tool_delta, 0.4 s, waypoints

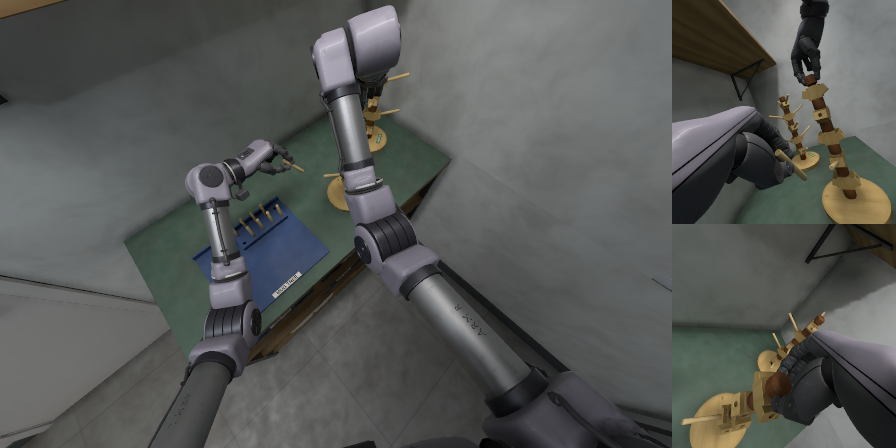R 54 377 506, 0 100 1, 10 -1 99, 23, tips 13 28 123, 22 67 125, 5 63 125, -12 43 56, -28 40 50. L -138 501 439, 58 75 32, -37 59 -72, 0, tips 15 -40 123, 21 -57 126, 5 -48 124, -12 -43 56, -28 -40 51. Base. Camera 753, 0 90 44, 100 0 0

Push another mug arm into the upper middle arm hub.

R501497511502500500485t506529489i499483495m500486494r500500500l500500500 L552442496524521513501t502488495i499513495m500501500r500501501l500500500 B500500500
